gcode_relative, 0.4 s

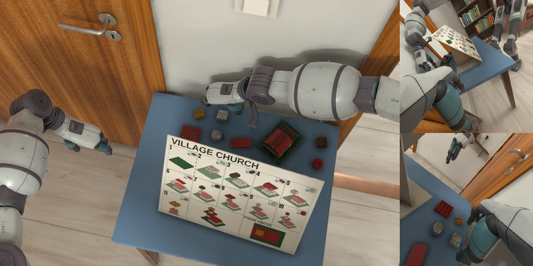R 841 -78 76, 11 -8 -99, 56 83 0, 49, tips 21 10 153, 21 105 155, 9 54 93. L 810 339 94, 0 0 -100, 40 92 0, 50, tips 21 -10 153, 21 -106 155, 9 -54 93. Base. Camera 227 138 1449, 37 -8 -93, -28 -96 -2

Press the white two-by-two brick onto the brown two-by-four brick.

T1 G91 G1 X0.3 Y-0.5 Z-11.3 A-0.1 B0.1 C0.1 S49.7
T2 G91 G1 X0.0 Y0.0 Z0.0 A0.0 B0.0 C0.0 S49.9
